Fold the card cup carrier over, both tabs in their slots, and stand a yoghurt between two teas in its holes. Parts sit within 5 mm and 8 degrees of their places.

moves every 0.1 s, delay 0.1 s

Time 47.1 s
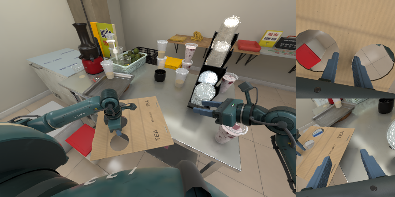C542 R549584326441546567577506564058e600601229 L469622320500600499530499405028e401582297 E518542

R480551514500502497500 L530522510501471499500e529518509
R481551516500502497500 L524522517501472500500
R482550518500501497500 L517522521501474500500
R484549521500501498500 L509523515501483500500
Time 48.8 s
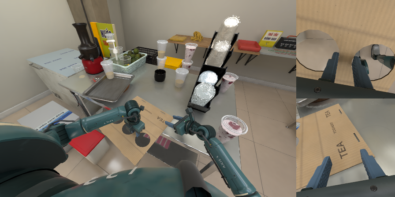C542 R531631348447550569579500561058e578609239 L483642329500600500576500435028e414592298 E518542

R489518513
R494516508
R498509503
hold
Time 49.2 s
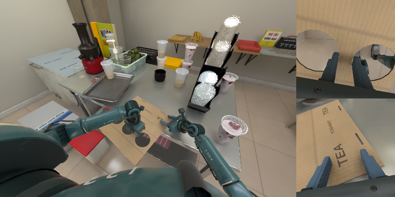C542 R526638353447550568579500562058e574609242 L483642329500600500576500435028e414592298 E518542

R500500500
hold
R500501500
R500503500
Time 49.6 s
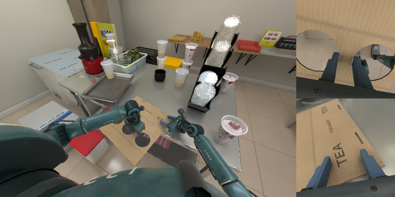C542 R526639354447550568579500562058e574609243 L483642329500600500576500435028e414592298 E518542

R500506500
R500508499
R501510499
R501510498
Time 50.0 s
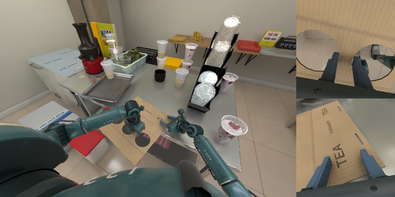C542 R526639354446548569579500561058e574609243 L483642329500600500576500435028e414592298 E518542

hold
hold
hold
R501511498 L500500500500500500517
R501513498
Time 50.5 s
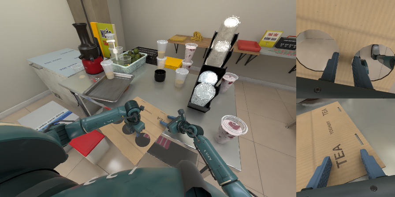C542 R526639354446548569579500561058e574609243 L483642329500600500576500435028e414592298 E518542

R501515497
R501517497
R501518497
R501519496
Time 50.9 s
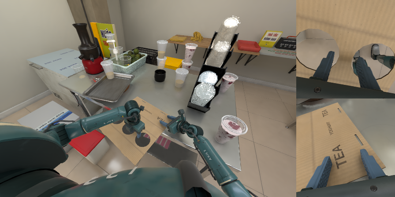C542 R526639355446546570579500561058e574609243 L483642329500600500576500435045e414592299 E518542

R502520496 L500496501500497500540
R502520496 L498487499500491500540
R502521496 L494486496500483500540
L490493493500473501540
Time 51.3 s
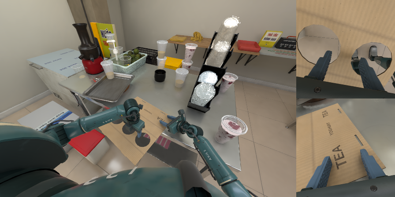C542 R526639355446546570579500561058e573609243 L482638328501600500582500442059e414591299 E518542

R501521495495499497500 L488498491500466501536
L488499491500465500500e488499491
L488499491500465500500e487498491
R502521496 L488499491500464500500e489502488
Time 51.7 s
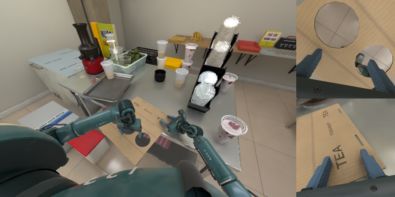C542 R526639355445545570579500562058e574609244 L477637324500600500599500489095e409592294 E518542

L487499491500464500500e488499489
R502522495 L487499491500464500500e486495492
L488500491500465500500
L488500490500465498500
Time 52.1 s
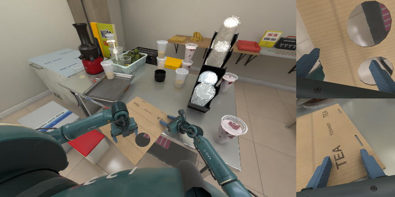C542 R526639355445545570579500562058e574609244 L471636320500600500590500543099e403591290 E518542

L490502490501471493500
L496506491503483484500
L501509492505493478500
L506510493506501475500e469480464
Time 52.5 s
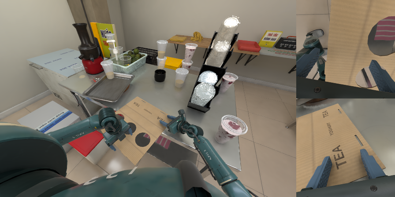C542 R526639355445545570579500562058e574609244 L468637315517598505568485572099e394589279 E518542

L514511494507505475500e480488465
L522512494507506476500e491497470
L527513493506505477500e498504476
L529513493506505478500
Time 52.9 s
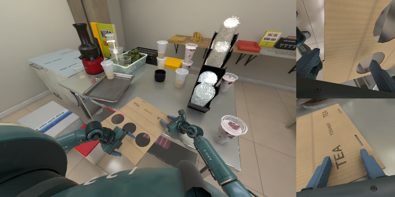C542 R526639355445545570579500562058e574609244 L476643311556582512558450564099e385585262 E518542

L525504496505504483497
L515488501502502491500
L507476504499501497500
L504470505497501499500
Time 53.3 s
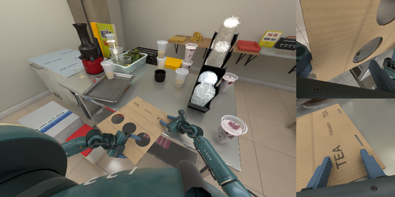C542 R526639355445545570579500562058e574609244 L483638310569571512552439560097e385585261 E518542

L505467507497502499500
L507465509496503499500
L509460513496502499495
L513455518496502498500e505497529
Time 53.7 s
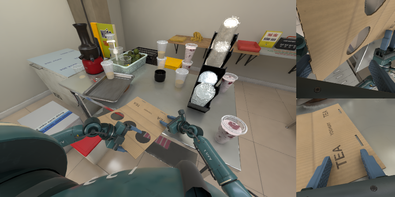C542 R526639355445545570579500561058e574609244 L486622312570571506553442562096e384582268 E518542

L517454522497502499500
R502522496 L521455526498501501500
L524458529499499502497
L525462531
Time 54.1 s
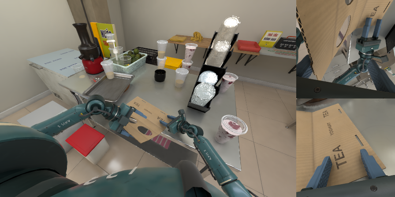C542 R526639355445545570579500561058e574609244 L494603322570572503554445563089e393584285 E518542

L528467534500499502497
L531472537501498502500
L533479540502498502497
L533487541503498502500
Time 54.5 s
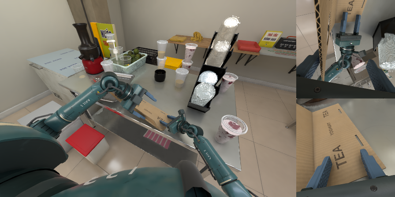C542 R526639355445545570579500561058e574609244 L505591334568574505555446564084e406586299 E518542

L534494543504497502500
L535501543504496503500
L535508543505495504500
L533515542507493506500
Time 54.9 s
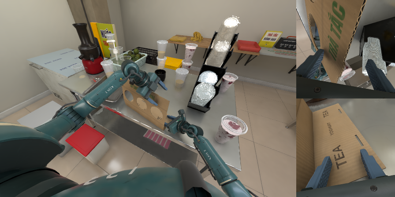C542 R526639355445545570579500561058e574609244 L520588352564576512555445563084e425583312 E518542

L531520539509492508500
L528523535511491510500
L524530531510490511500
L521537528507490512500
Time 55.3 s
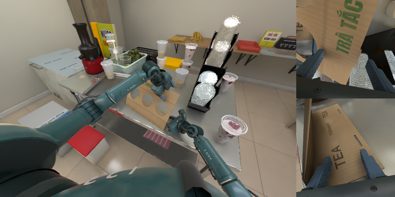C542 R526639356445545571579500561057e574609244 L533597368550581529555444562084e442579318 E518542

L516539523504492512500
R499523493 L511535516501495509500
L505525510500497505500
hold
